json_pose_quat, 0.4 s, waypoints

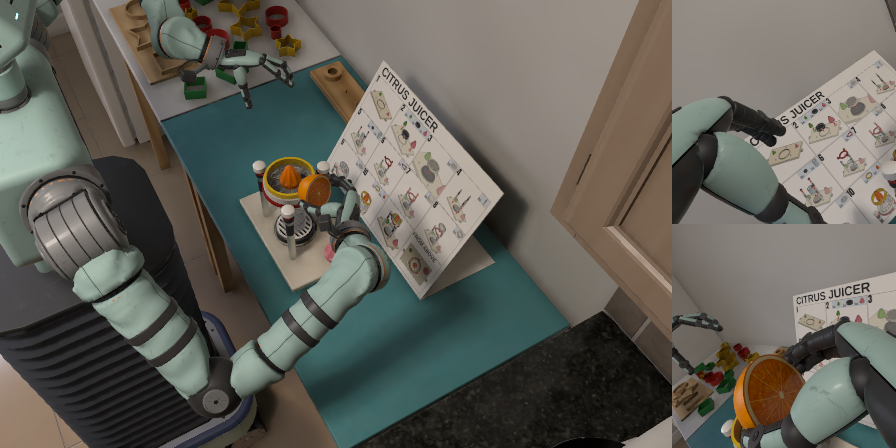R 405 -221 1104, -36 89 -28, 93 37 -2, 56, tips 13 6 104, 18 73 105, 3 75 105. L 439 47 1105, 28 -45 -85, -88 23 -42, 81, tips 12 8 104, 18 -86 105, 4 -86 105. Base. Camera 93 -875 1999, 28 52 -81, 88 -48 -1
{"right": {"position": [0.405, -0.221, 1.104], "rotation": [0.499, -0.453, -0.661, -0.331], "gripper": 0.056, "thumb": [0.013, 0.006, 0.104], "index": [0.018, 0.073, 0.105], "middle": [0.003, 0.075, 0.105]}, "left": {"position": [0.439, 0.047, 1.105], "rotation": [0.014, 0.556, -0.784, 0.276], "gripper": 0.081, "thumb": [0.012, 0.008, 0.104], "index": [0.018, -0.086, 0.105], "middle": [0.004, -0.086, 0.105]}, "base": [0.000, 0.000, 0.000]}

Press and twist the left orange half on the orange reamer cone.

{"right": {"position": [0.419, -0.159, 1.146], "rotation": [0.613, -0.380, -0.560, -0.408], "gripper": 0.041, "thumb": [0.013, 0.019, 0.104], "index": [0.017, 0.063, 0.105], "middle": [0.003, 0.070, 0.104]}, "left": {"position": [0.421, -0.008, 1.160], "rotation": [0.027, 0.459, -0.777, 0.431], "thumb": [0.012, 0.007, 0.104], "index": [0.018, -0.086, 0.106], "middle": [0.004, -0.086, 0.106]}}
